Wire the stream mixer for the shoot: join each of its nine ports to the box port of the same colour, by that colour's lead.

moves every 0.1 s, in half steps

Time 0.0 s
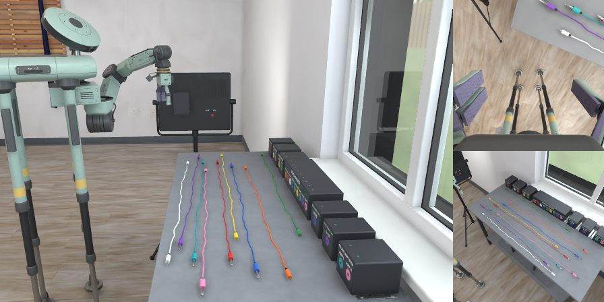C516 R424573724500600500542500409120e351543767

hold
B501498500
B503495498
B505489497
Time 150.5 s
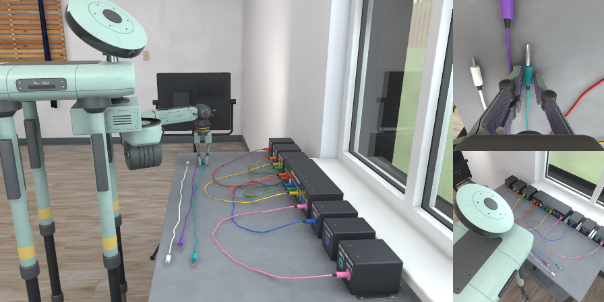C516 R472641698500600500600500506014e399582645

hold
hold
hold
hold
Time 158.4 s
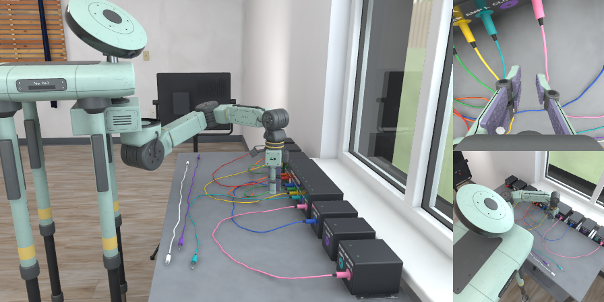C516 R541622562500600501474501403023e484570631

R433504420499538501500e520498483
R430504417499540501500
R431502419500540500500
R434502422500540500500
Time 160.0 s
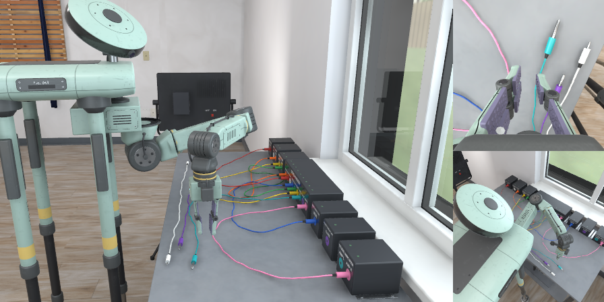C516 R486625496500600501402500482023e515566583

R450518440500530500500e518500418
R461518454500524500500
R480510477
R493504493499504501500
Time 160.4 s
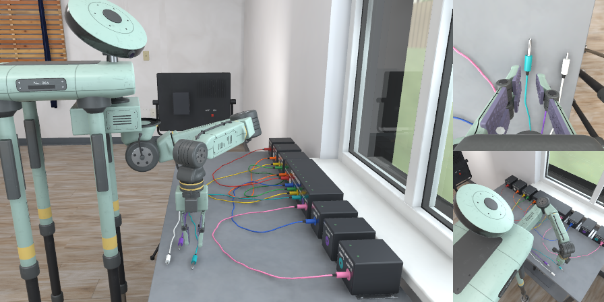C516 R479628488500600501400501496023e518566569

hold
R500500500
R500502500
R501516499500506500500
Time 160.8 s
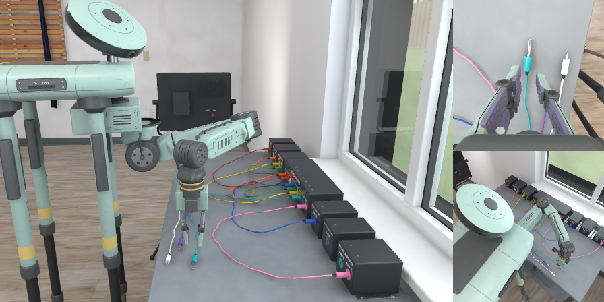C516 R479629488500600500400500497023e518567569

R503530497499510499500
R503542497500512500500
R503544497500510500500
R501540499
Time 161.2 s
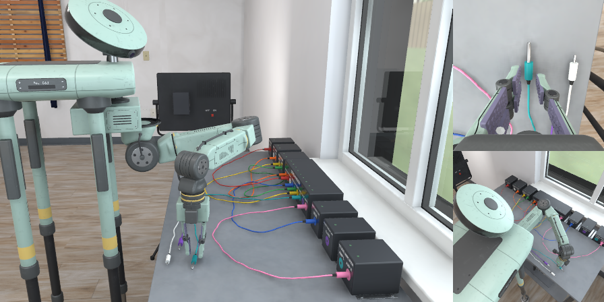C516 R479636487500600500400500504023e519572568

R500532500
R500520500
hold
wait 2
R501500501500500500477
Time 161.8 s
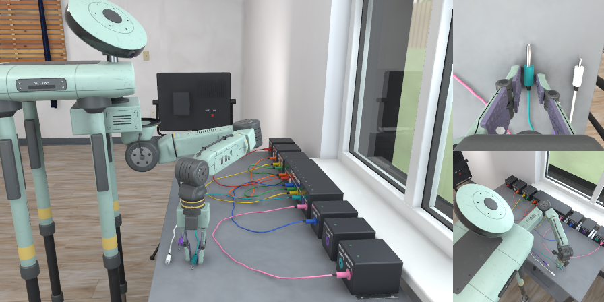C516 R479641487500600500400500504023e520574568

Re499494501
R500500500
hold
hold
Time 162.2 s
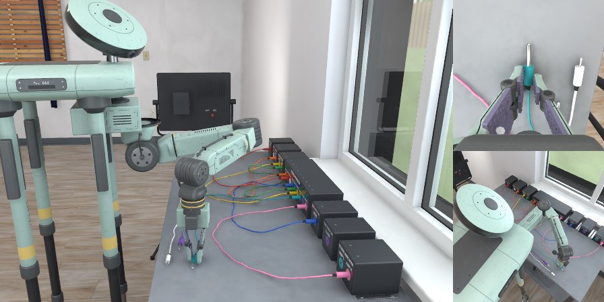C516 R479641487500600500400500504013e519573568

hold
hold
hold
hold
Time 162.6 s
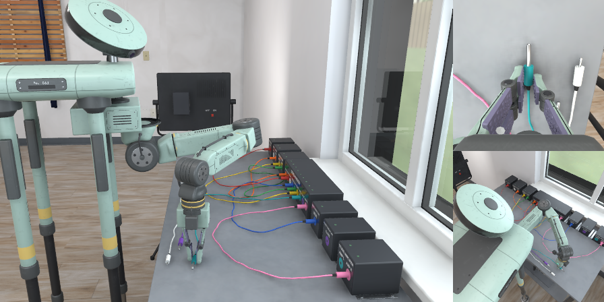C516 R479641487500600500400500504013e519573568

hold
R500486500
R503462500
R511444497500496500500
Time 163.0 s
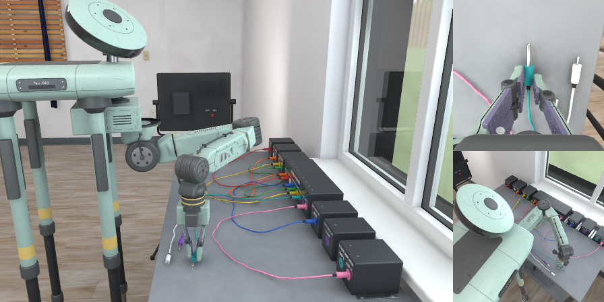C516 R480637487500600500400500504012e519572569

R524442493500486500500
R537452489500476500500e493470510
R545470486500466500500
R550486485500460500500
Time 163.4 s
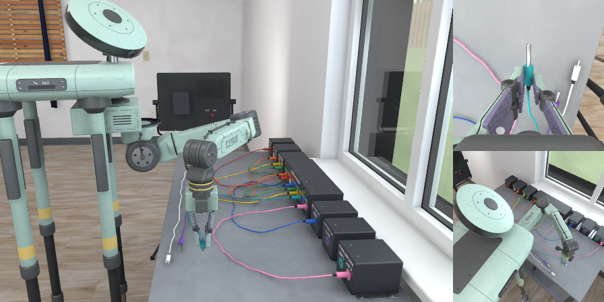C516 R486627485500600500401500489012e518567570

R553496482500460500500
R555498482499460499500
R558498482499460499500
R558496482500460500500e499492496
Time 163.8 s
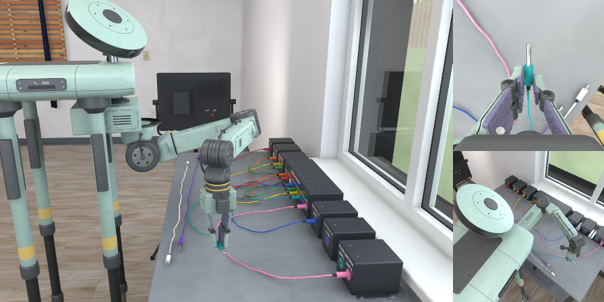C516 R498627482500600500408500461012e518566570

R557496484500460500500e497488494
R557498484499460499500
R557498484499460499500
R555498482500460500500
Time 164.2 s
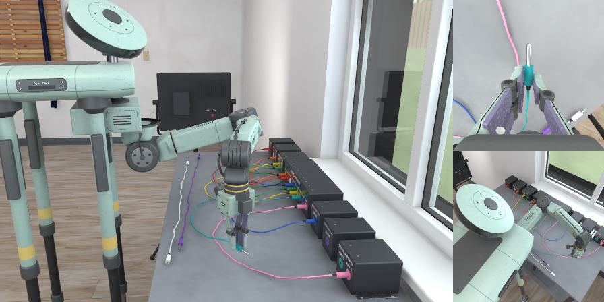C516 R510626478500600500423500436012e518565569

R555498482500460500500
R558498482499458499500e499490482
R557498484499460499500
R555496482500460500500
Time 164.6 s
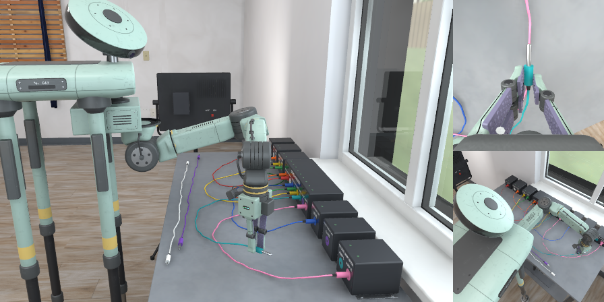C516 R521626475500600500445500417012e518564565

R555496482500460500500
R557498484500460497500
R557498484500460497500
R557498484499460499500
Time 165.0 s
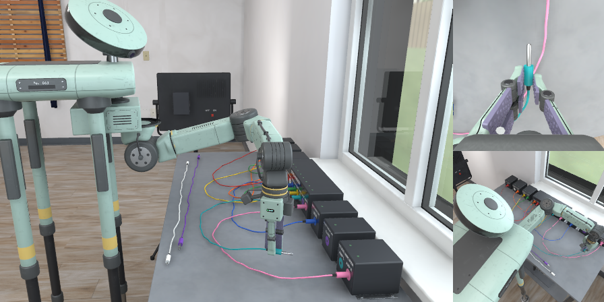C516 R533625471500600500471500404012e518564560

R555498482500460500500e499498470
R557500484500460500500e497496469
R552502485499462499500
R555516491499470499500
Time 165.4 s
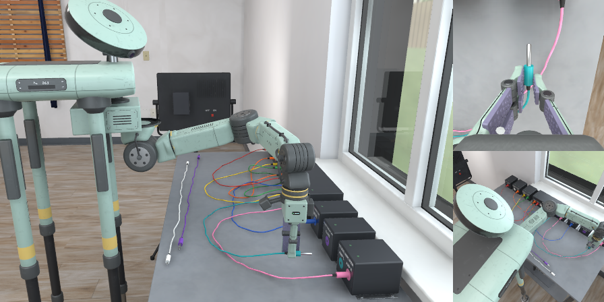C516 R543625468499600500496500400012e518565554

R558534493500484497500
R557542498501494499500
R548530500
R533514502
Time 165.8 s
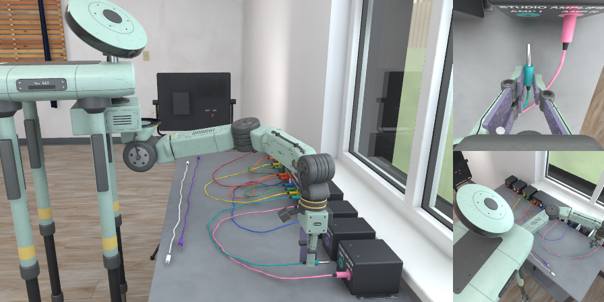C516 R556632467500600501507501400013e518570549

hold
R504502501
hold
hold
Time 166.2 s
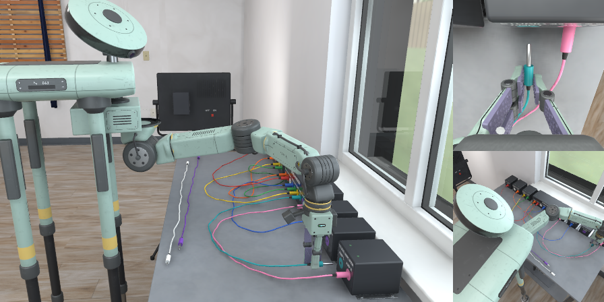C516 R558633467500600501507500400013e519571549

hold
R513498502
R524498502499500501500e497496491
R528498503e497498491
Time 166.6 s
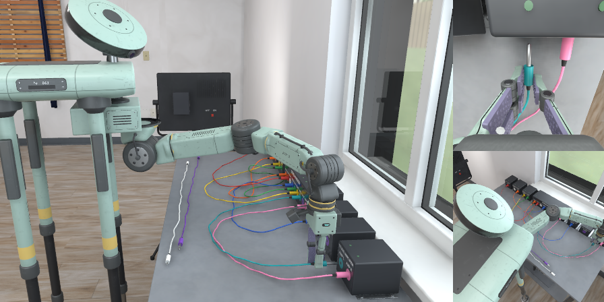C516 R561632468500600500507500400013e518571548

R524500502
R523500500
R527500502
R530498502
